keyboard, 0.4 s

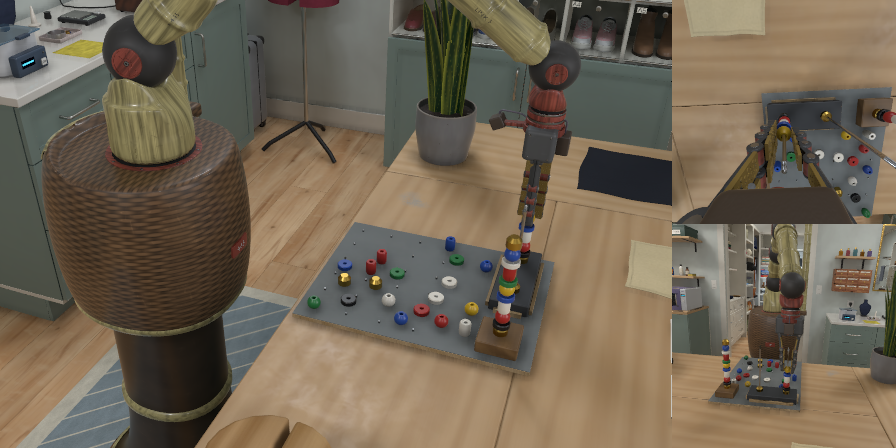R 355 685 1133, 0 100 0, -37 0 -93, 22. Base. Camera 833, 0 53 85, 100 0 0

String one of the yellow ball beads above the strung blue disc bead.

> f1 z10
